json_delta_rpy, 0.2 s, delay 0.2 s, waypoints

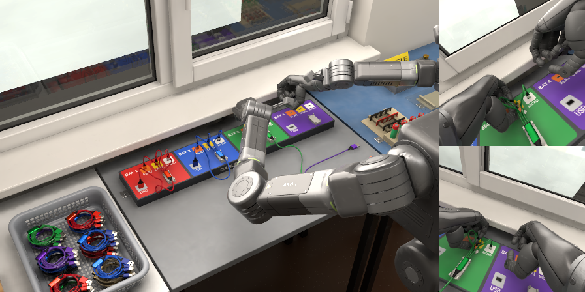R 638 -7 85, 13 40 -91, 99 0 14, 6, tips 17 32 106, 18 62 108, 6 44 74, -10 41 66, -21 39 59. L 654 90 42, 17 -28 -94, -96 18 -23, 0, tips 17 -37 106, 19 -53 107, 7 -45 64, -10 -41 57, -22 -41 52. Base. Camera -456 890 1160, 64 -39 -67, -52 -86 0

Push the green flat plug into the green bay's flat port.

{"right": {"position": {"x": 0.2, "y": -0.4, "z": 0.5}, "grip": 0.05, "thumb": {"thumb_x": 0.0, "thumb_y": 0.1, "thumb_z": -0.3}, "index": {"index_x": 0.2, "index_y": 0.7, "index_z": -0.1}, "middle": {"middle_x": -0.1, "middle_y": -0.5, "middle_z": -0.3}, "ring": {"ring_x": 0.0, "ring_y": 0.0, "ring_z": -0.6}, "little": {"little_x": 0.3, "little_y": 0.0, "little_z": 0.0}}, "left": {"position": {"x": 0.4, "y": 1.8, "z": 0.5}, "rotation": {"roll": 7.6, "pitch": 0.6, "yaw": 5.9}, "thumb": {"thumb_x": 2.0, "thumb_y": -10.0, "thumb_z": -5.0}, "index": {"index_x": 2.0, "index_y": 9.1, "index_z": -5.0}, "middle": {"middle_x": 0.0, "middle_y": 0.0, "middle_z": -0.1}, "ring": {"ring_x": 0.2, "ring_y": 0.2, "ring_z": 0.5}, "little": {"little_x": 0.6, "little_y": 0.4, "little_z": 0.3}}}
